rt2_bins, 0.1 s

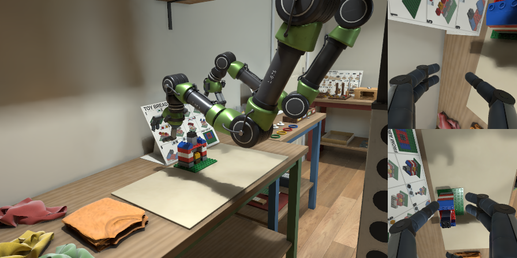R 609 -101 1037, 1 0 -100, -100 0 -1, 45, tips 0 -32 146, 12 31 147, -12 30 147. L 672 179 989, 72 -4 -69, -69 -4 -72, 45, tips 0 31 146, 12 -30 147, -12 -31 147. Base. Camera -192 996 1317, 62 -74 -26, -77 -63 -4

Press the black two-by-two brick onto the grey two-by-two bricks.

0 128 128 128 128 128 128 163 128 128 128 128 128 128 128 128 128 128 128 128 128 128 128 164 128 128 128 128 128 128 128 128 128 128 128 128
